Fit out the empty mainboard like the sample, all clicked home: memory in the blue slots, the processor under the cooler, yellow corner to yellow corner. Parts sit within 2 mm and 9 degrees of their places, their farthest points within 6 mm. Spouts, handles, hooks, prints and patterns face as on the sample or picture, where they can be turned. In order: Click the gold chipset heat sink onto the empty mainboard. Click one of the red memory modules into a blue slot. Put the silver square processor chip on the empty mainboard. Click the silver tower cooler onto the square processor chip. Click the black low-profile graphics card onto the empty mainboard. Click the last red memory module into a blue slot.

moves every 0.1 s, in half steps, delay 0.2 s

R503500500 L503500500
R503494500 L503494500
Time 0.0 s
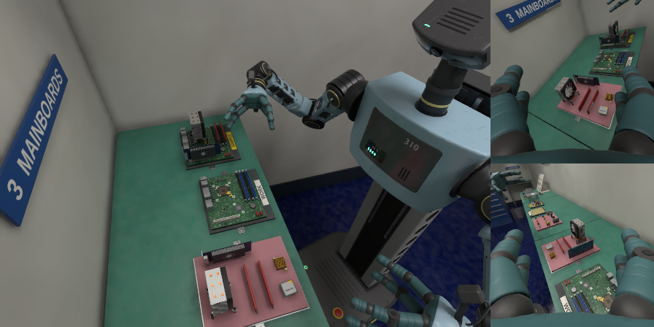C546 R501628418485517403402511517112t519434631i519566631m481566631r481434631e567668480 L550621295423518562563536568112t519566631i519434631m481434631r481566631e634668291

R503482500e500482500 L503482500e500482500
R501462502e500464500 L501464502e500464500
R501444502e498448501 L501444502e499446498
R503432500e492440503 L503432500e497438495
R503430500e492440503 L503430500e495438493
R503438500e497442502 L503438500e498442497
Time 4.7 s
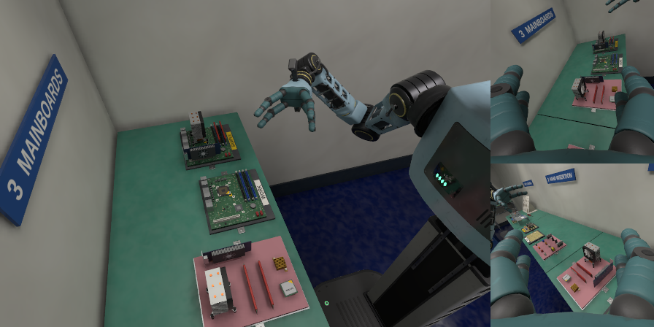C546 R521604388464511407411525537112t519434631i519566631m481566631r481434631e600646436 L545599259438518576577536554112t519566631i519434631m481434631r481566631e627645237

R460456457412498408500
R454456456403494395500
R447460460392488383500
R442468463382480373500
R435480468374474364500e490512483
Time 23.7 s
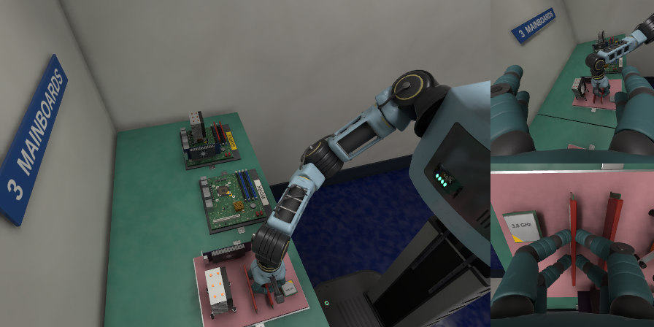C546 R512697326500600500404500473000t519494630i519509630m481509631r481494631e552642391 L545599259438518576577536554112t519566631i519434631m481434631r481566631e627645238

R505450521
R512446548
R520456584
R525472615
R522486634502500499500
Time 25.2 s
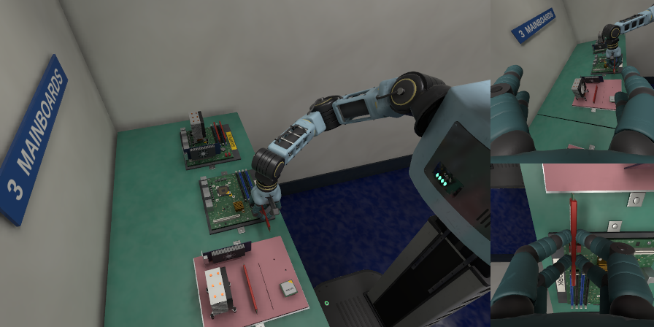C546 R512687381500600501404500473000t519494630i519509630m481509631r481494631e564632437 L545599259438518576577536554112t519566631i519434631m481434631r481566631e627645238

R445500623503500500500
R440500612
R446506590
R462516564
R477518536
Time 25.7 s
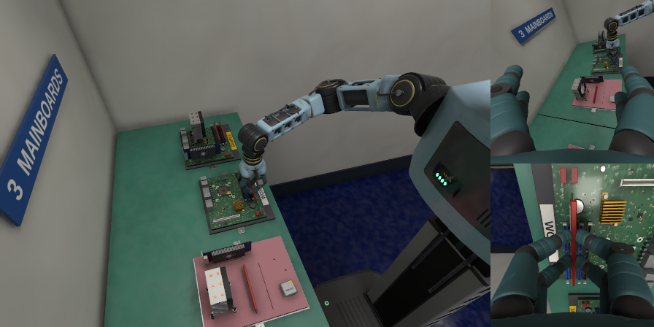C546 R501687407500600502404500473000t519494630i519509630m481509631r481494631e567624445 L545599259438518576577536554112t519566631i519434631m481434631r481566631e627645238

R490514517
R497506507
hold
hold
hold
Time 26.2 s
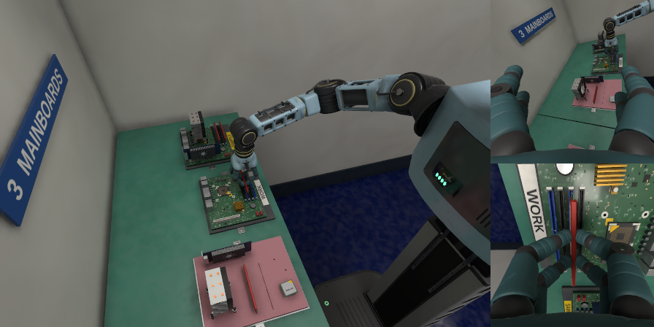C546 R496690415500600502404500473000t519494630i519509630m481509631r481494631e565624444 L545599259438518576577536554112t519566631i519434631m481434631r481566631e627645238

R504500499501500504500
R506500498500498510500
R508500497500498514500
R509500496499498516500
R508502497
R503504498
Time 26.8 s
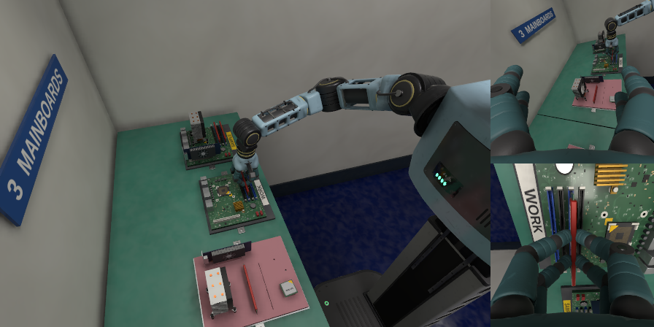C546 R496690415494600503404495473000t519494630i519509630m481509631r481494631e567623446 L545599259438518576577536553112t519566631i519434631m481434631r481566631e627645238

R502508499
R503512500
R503516500497500500500i500461469m500460466
R503522500
R502530503493500497500
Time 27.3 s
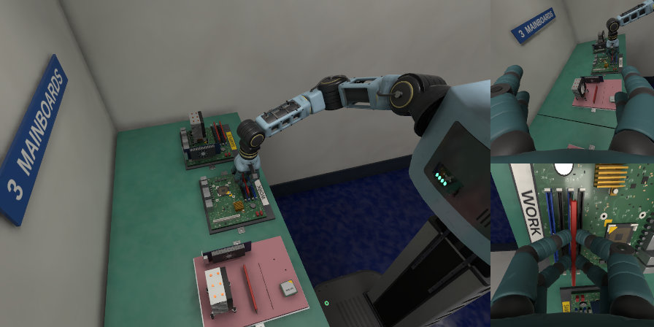C546 R496691415491600502404492472000t519494630i519509630m481509631r481494631e569622447 L545599259438518576577536553112t519566631i519434631m481434631r481566631e627645238

R502538503492500496500
R502534503492500496500
R501532504493500497500t500526482m500461468
R500522503496500498500
R503506500
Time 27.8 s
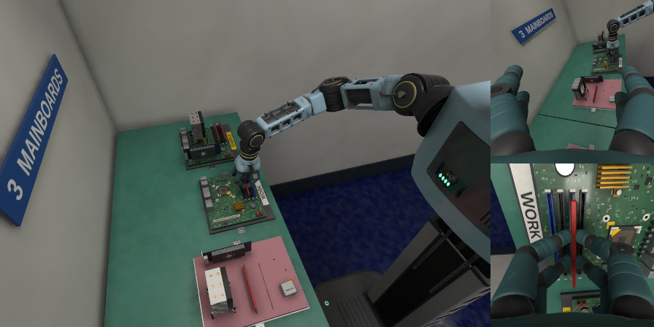C546 R497694415491600499404491473000t519494630i519509630m481509630r481494630e569623447 L546599258438518576576536554112t519566631i519434631m481434631r481566631e627645238

R502500499502500499500
R502494499
R502492499
hold
hold
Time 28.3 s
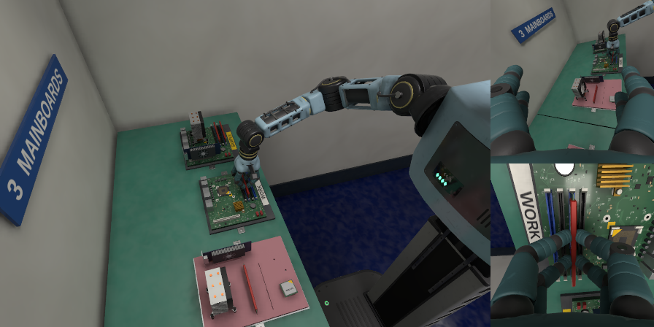C546 R497694415492600498404492473000t519494630i519509630m481509630r481494630e569623447 L545599259438518576577536554112t519566631i519434631m481434631r481566631e627645238

hold
R502494499t500514492i500478487m500477487r500523486
R502492499t500501500i500500499m500500499r500500499
R504476495t500498500i500502500m500502500r500498500
R507458485t500496500i500504500m500504500r500496500
R518450453493498497500t500489500i500510500m500510500r500488500
R530456417487498495500t500487500i500511500m500511500r500486499
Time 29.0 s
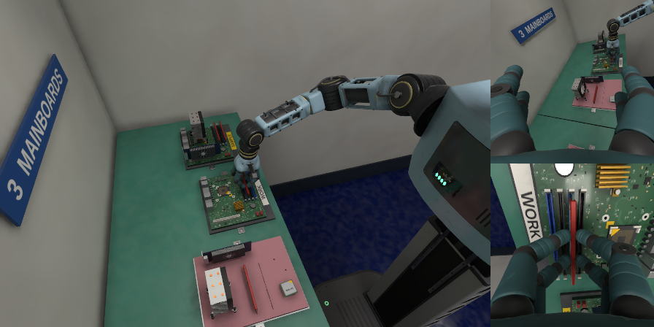C546 R496692415492600498404492473004t519491630i519512630m481512631r481491631e569623447 L545599259438518576577536553112t519566631i519434631m481434631r481566631e627645238

R539470389479496491500t500490501i500508501m500508500r500490500
R543480371472496488500r500495500
R546488364471496486500
R548492360468494486500
R549496362465494486500
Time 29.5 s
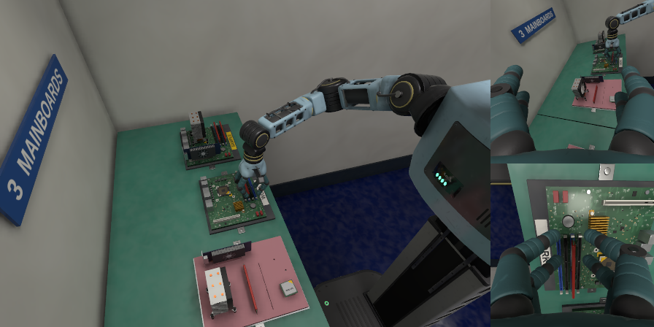C546 R503685397497599487404493472027t519478631i519522631m481522631r481479631e568624446 L545599259438518576577536554112t519566631i519434631m481434631r481566631e627645238

R549498362465494486500
R549498362464494484500
R548498360464494484500
R546500361464496484500
R546502361465496486500
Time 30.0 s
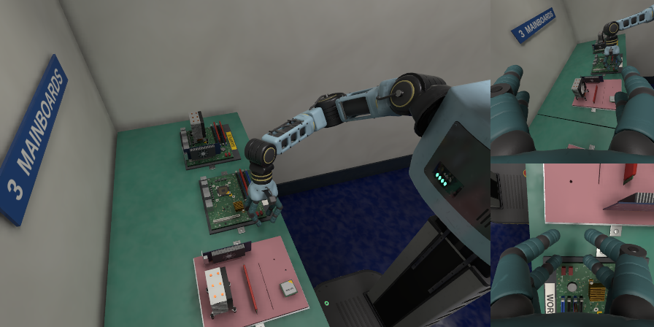C546 R512684368508593465405496469027t519478631i519522631m481522631r481478631e567633438 L545599259438518576577536554112t519566631i519434631m481434631r481566631e627645238

R548502360465496486500
R547502363468496486500
R545502370472496488500
R541502382476496490500
R533508405483498493500
